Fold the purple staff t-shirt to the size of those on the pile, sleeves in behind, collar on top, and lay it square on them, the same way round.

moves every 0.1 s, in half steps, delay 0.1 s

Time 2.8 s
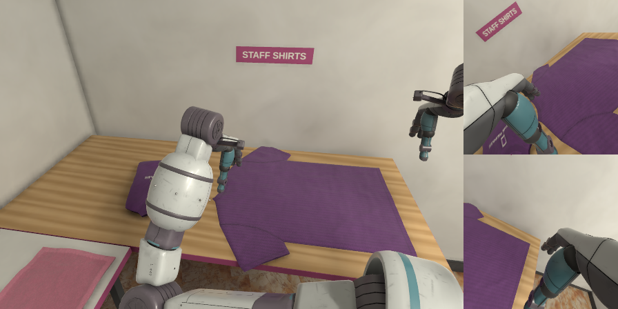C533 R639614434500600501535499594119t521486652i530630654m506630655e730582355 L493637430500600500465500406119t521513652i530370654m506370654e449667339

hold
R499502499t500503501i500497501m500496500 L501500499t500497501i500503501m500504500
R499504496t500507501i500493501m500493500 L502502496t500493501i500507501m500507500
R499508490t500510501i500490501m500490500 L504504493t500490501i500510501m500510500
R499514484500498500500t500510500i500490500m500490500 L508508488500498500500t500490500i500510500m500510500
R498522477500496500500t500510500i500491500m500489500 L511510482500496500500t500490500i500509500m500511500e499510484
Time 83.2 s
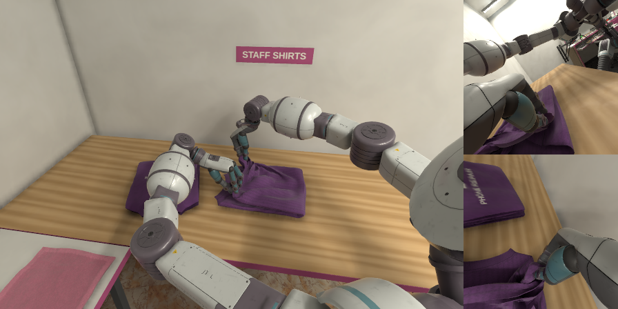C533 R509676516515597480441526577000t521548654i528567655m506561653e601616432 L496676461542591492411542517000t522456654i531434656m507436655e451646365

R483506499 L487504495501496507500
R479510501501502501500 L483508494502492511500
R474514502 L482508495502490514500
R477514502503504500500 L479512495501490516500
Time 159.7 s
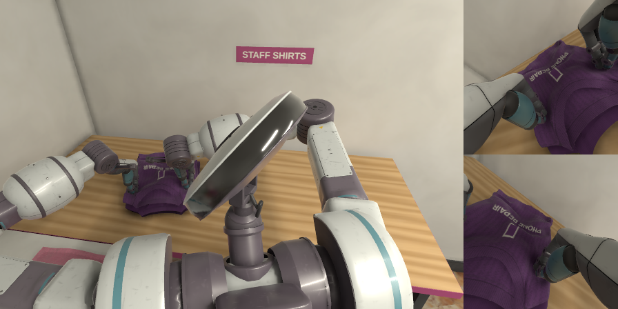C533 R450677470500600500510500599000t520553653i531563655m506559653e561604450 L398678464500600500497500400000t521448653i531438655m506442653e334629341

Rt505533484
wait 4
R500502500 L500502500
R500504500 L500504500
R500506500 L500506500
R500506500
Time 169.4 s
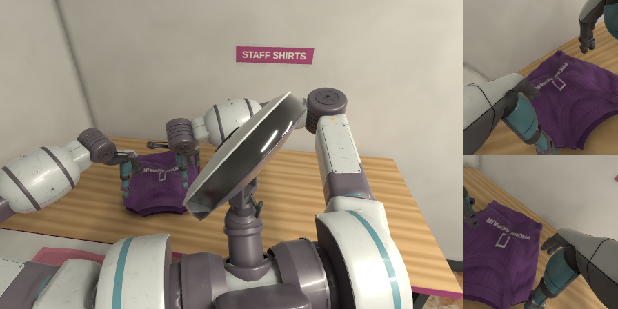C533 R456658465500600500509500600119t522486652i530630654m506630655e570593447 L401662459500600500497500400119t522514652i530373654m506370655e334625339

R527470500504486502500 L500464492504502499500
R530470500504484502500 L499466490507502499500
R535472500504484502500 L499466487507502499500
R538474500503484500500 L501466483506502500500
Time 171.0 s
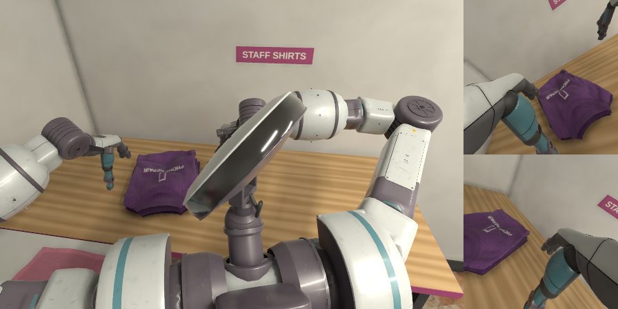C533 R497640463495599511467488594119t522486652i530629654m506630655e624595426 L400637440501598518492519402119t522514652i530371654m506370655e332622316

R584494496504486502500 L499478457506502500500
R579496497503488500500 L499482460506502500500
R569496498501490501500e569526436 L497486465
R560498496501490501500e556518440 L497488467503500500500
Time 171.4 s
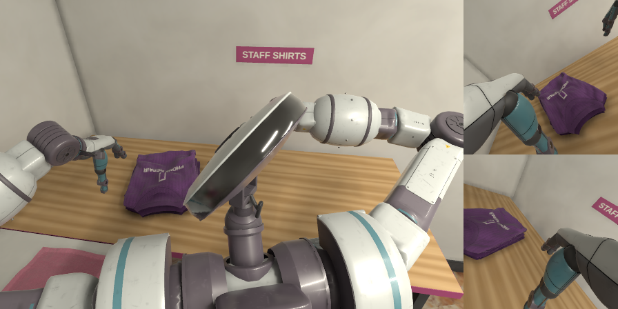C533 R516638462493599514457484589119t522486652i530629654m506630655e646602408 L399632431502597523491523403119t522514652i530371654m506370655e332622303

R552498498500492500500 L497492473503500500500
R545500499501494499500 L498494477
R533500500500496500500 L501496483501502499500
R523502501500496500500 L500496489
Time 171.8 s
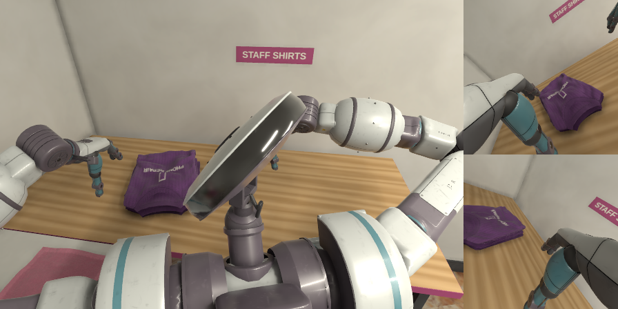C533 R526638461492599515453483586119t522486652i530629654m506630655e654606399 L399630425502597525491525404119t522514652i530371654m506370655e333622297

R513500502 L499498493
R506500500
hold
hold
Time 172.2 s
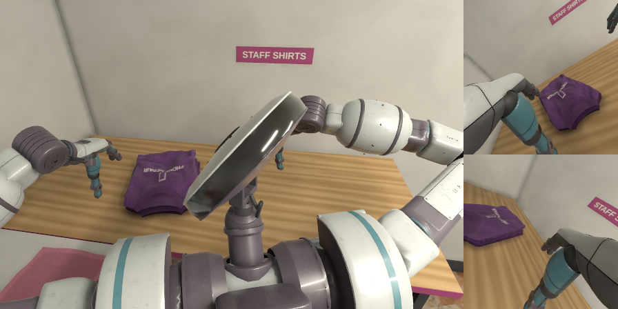C533 R528638461492599515451483586119t522486652i530629654m506630655e655607397 L399630424503597526490526404119t522514652i530371654m506370655e333622295

hold
hold
hold
hold
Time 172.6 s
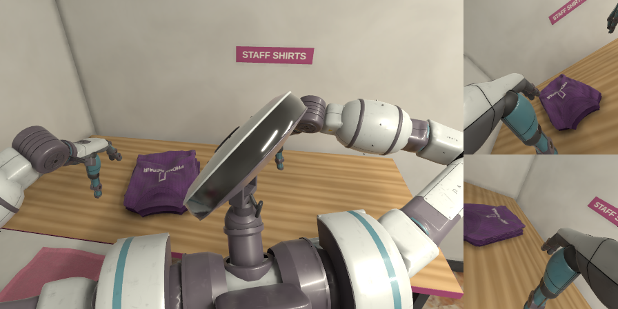C533 R528638461492599515451483586119t522486652i530629654m506630655e655607397 L399630424503597525490526404119t522514652i530371654m506370655e333622295

hold
hold
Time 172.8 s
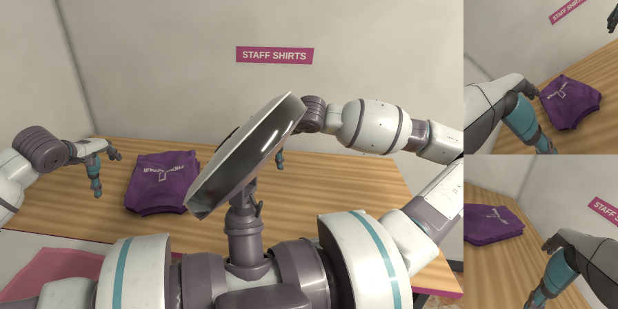C533 R528638461492599515451483586119t522486652i530629654m506630655e655607397 L399630424503597525490526404119t522514652i530371654m506370655e333622295

hold
hold
hold
hold
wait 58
done
